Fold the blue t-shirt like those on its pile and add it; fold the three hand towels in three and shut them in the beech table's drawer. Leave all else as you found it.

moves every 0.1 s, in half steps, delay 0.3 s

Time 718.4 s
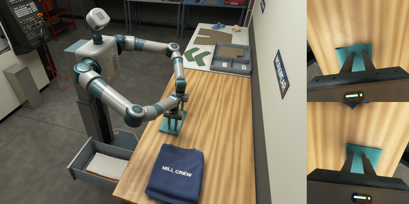C540 R533776507500600500405500532034e474686449 L549776555500600500595500468034e537680634

R498502501 L498502501
R500504500 L498504501
R500504500 L498506501
R498504501 L498506501501500502500
L498506501
R498502501 L497504499
hold
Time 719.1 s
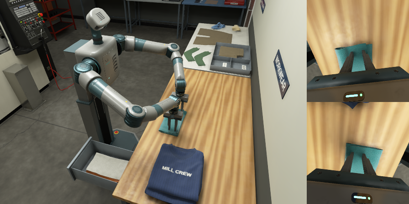C540 R533776507500600500405500532034e474686449 L549776555500600500595500468034e537680634

hold
R498502501 L498502501
hold
hold
L498504501
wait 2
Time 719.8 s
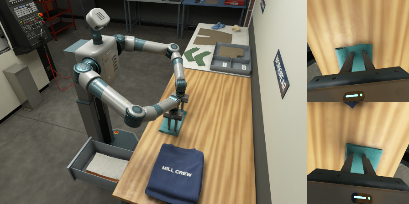C540 R533777507500600500405500532034e474687450 L549777555500600500595500468034e537681634

hold
R498502501
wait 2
R498502501
L496502501
R494504502 L492504503
R489502504 L487504505
R481502506 L481504506
R472502510501502502503 L472502510
R466504512501502502503 L464504512
R460502514 L458504514
R456504513500500500497 L456504515
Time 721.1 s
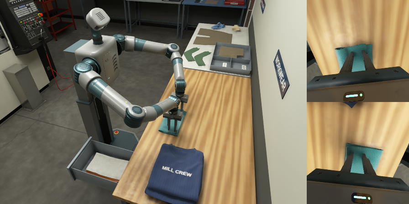C540 R532777507500600500405500532034e473687449 L548777555500600500595500468034e536681634

R454504514 L455504515
R452504514 L453504516
R455504515 L453504516
R455504515 L453504518
R455504515 L453506518
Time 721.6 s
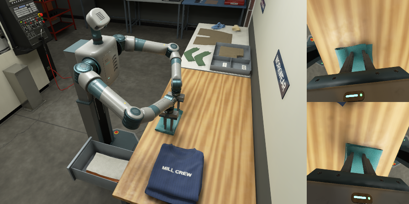C540 R524777510501600500405501532033e470688446 L540777558500600500595500468034e536681638

R452504514501500502503 L453506518
R452504514 L453504516
R452504514 L453504516
R455504515 L453504516
R455504515 L455504517
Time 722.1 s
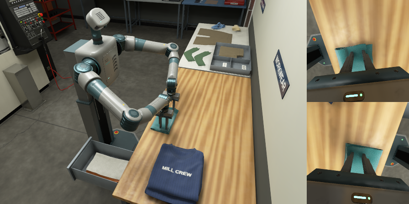C540 R515777513501600500405501532036e468689444 L531777561500600500595500468034e536683641

R455504515 L455504517
R452504514 L453504518
R452504514 L453504516
R454504514 L455504515
R458504512 L456504515
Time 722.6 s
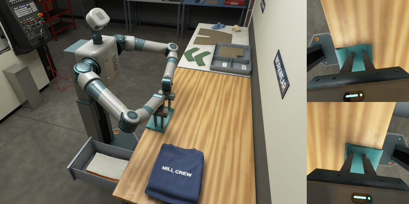C540 R507777516501600500405501532036e466690443 L523777563500600500595500468034e535684643

R462504513 L462504513
R470504510 L470504512
R477504508 L477504508
R484504503 L485504507
hold
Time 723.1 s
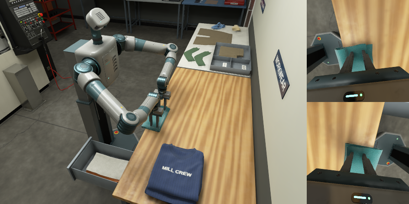C540 R499777518501600500405500532036e465692442 L515777566500600500595500468034e534685645

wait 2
L494504502
hold
R496502499498500501500 L494502502500500500503
R496494499497500499500 L497494503499500498500
R496484499497500497505 L497484503498500494505
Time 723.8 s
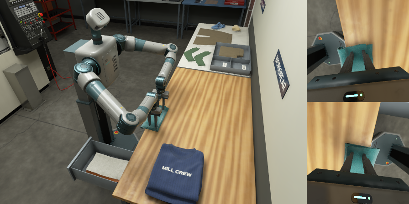C540 R497777519501600501405500532036e464693442 L513777567500600500595500468034e534686645

R497468497495500491500 L501470504497500491500
R499458496494500487507 L504460505495500485506
R501456496494500481500 L504458505494500481500
R501464496493500479506 L504464505493500479506
R500470494492500477500 L503470503492500477500
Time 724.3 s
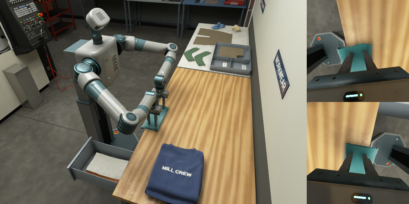C540 R496774519503600498405504532047e465692442 L513774567504600499595496468046e534685646

R500476494492500477505 L503476503492500477506
R498482494492500477500 L502480506492500477500
R498486494493500479500 L502486506493500479500
R497492497494500483500 L499490504494500483500
R497494499495500487500 L499494503495500487500
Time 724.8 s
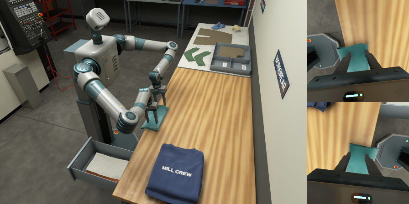C540 R497767518519598493407520532058e465689441 L514768568519598493593480469058e534683648

hold
R498498501499500496503
hold
hold
hold
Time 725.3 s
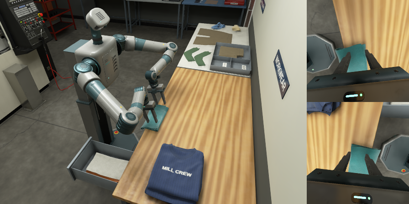C540 R497766517529595490410531531058e464691441 L514766569529595490590469470058e534684648

hold
B498500500
B489500500
B474500500
B458500500
B447500500
B443500500
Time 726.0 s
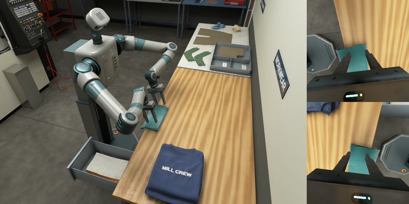C540 R494767518528595490410530531061e460691443 L511767570528595490590470470058e530684649

B446500500
B455500500
B469500500
B486500500
hold
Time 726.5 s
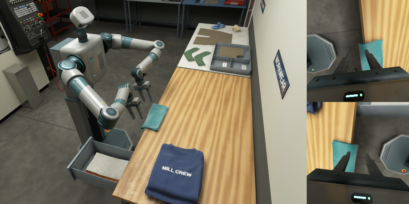C540 R468765527529595490410531531061e439691450 L485766579529595490590469470058e509684657

hold
hold
hold
hold
hold
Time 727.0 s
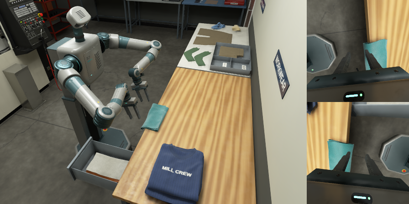C540 R465767528529595490410530531061e431691452 L482767580529595490590470470058e501684659

hold
hold
hold
hold
hold
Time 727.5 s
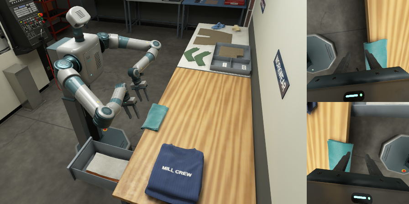C540 R464766528529595490410531531061e431691452 L481766580529595490590469470058e501684659

R498498501499500498500 L498498501499500498503
R500498500499500496503 L500498500499500496504
R502500499497500492500 L502500499497500492500
R503500497496500489500 L504500499496500489503
R505500496494500483500 L506500498494500483500
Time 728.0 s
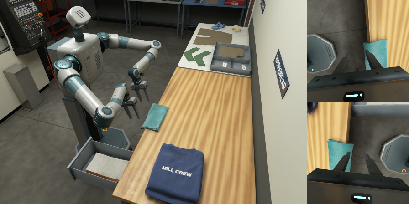C540 R464766528529595490410531531061e431691452 L481766580529595490590469470062e501684659

R507500496493500479505 L508500499493500479503
R509502495492500477500 L508502499492500477500
R509506495492500475503 L508504499492500475504
R507506496492500475500 L508506499492500475500
R507508496492500475503 L508506499492500475503
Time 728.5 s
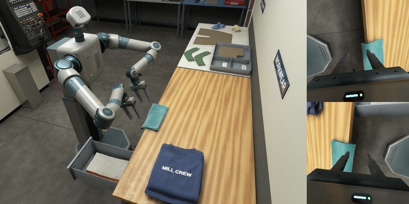C540 R465766528539591487414541529069e431693453 L483766580539591486586459471068e500687659

R508506497492500475500 L508508499492500475500
R508508497492498475504 L508508497492500475503
R508508497492498475500 L508508497492500475500
R505510496492500475500 L508508497492500475500e489532485
R505510496492500475500 L506510498492500475500e489532485
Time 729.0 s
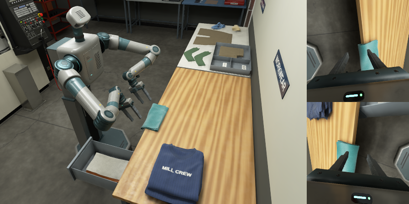C540 R467768527554582482422557526079e430699455 L485768580554582481578443474078e498694658

R506510498492500475504 L506512498494500475504e488534483
R506512498492500475500 L504512499492500475500e487536486
R504516499492500475500 L504514499492500475500e483540487
R504518499492500475500 L504518499492500475500e477550500
R504520499492500475504e482542517 L504520499492500475504e466560512
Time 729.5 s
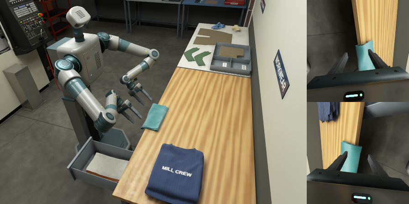C540 R469771526568570477434572522083e429706458 L487771579568570477566428478082e496701655

R504520499492500475500e468552513 L504522499492500475500e458568520
R502522499492500475500e456560508 L504520501492500475500e455566524
R506522498492500475500e456556508 L506522500492500475500e458558520
R509520497492500477505e462546507 L509520497492500477505e465548516
R527520491494500481500e466534501 L527520491494500481500e470536519
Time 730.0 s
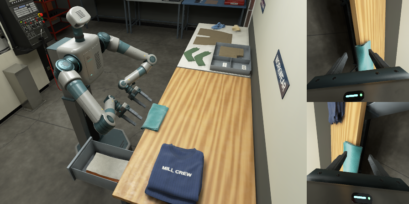C540 R470775526579555473448583518087e426714462 L488775578579555473553417482086e491712655

R544520485495498485500e468522494 L544520485495500485500e477524520
R554514479e482506489 L555514481e491506518
R556506479498500494500e496492489 L557506481498502494500e504492507
R549500483e509484490 L549498483
R542496486 L542496486
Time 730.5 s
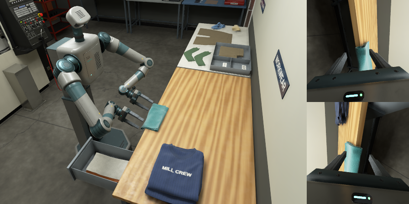C540 R475780524586542471460591513092e418724463 L493780577586542472540409487091e483722659

R528496490 L528496490
R519496494 L519498494
hold
hold
hold
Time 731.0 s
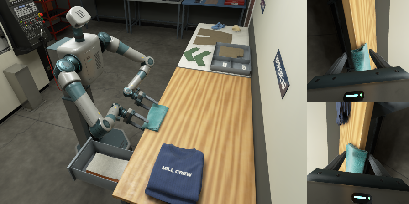C540 R485780520586541471461591513092e418722462 L503780574587541471538409487091e484720660

hold
R498498501500500500496 L498496501500500500497
R498496501500498500485 L498494501
R498492501 L498490501500498500488
R498490501500500500484 L498488501500498500472
R498488501500500500500 L498488501
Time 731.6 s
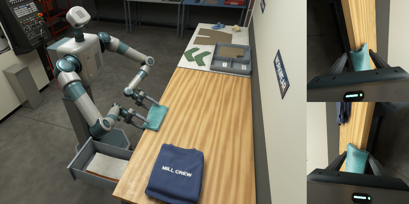C540 R486780520586541471461591513078e419722462 L504780573586541471539409487088e485720660

R498488501500500500487 L498488501500500500487
R498488501 L498488501
R498490501500500500488 L498490501499500498488
R496492501 L496492501
R494494502499500498490 L494494502500500500489
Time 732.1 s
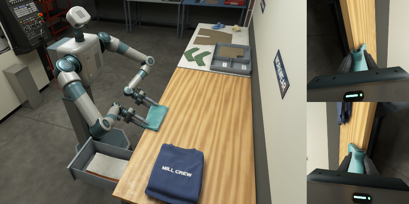C540 R486778520587541471461591513048e419721461 L504778573587541471539409487047e485719660

R492496503 L491494503500500500500
R491498503500500500490 L491496503500500500493
R492500503 L492500503
R492504503 L494504502500500500496
L496506501
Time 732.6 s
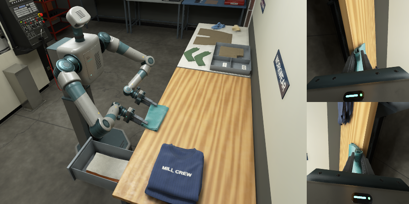C540 R485777520587540471462591512022e419721461 L503777574587541471539409487018e485719661

R496504501 L496504501
R498502501500500500490 L496502501
hold
R498500501500500500490
R498498501500500500490 L498498501500500500493
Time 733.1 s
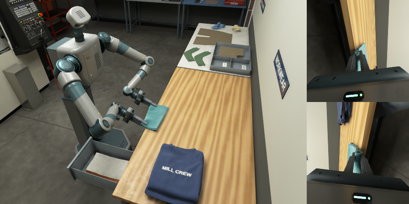C540 R484778521587541471461591513021e418721461 L502778574587541471539409487014e485720661

R498498501500500500490
hold
hold
hold
hold
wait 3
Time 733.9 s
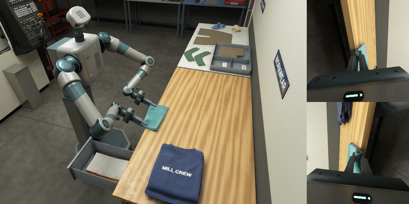C540 R484778521587541471461591512020e418721461 L502778574587541471539409487010e484720661

hold
R498496501502500499510
R498494501502500499508
R500492500
R502490499499500498506
R502488499
R499486498500500500514
R500488500
